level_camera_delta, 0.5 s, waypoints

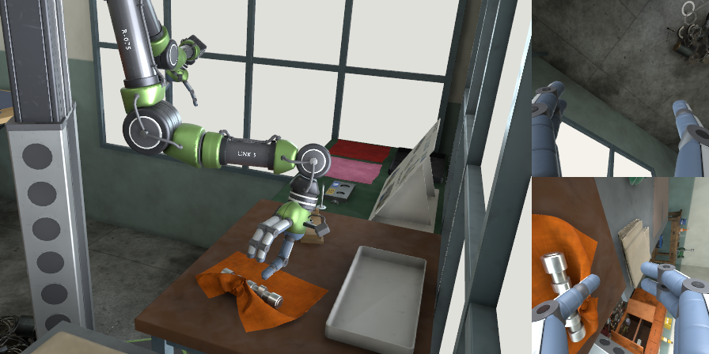R 19 490 819, -53 51 -68, -31 -86 -41, 50, tips 0 -34 145, 12 33 146, -12 33 147. L -345 429 1961, 0 100 0, -97 0 -24, 126, tips 0 75 145, 12 -74 147, -12 -74 147. Base. Camera 593, 2 35 94, 100 -5 0

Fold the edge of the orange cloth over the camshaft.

R501537468487499509501t500500500i500500500m500501500 L500500500500500500500 B500500500
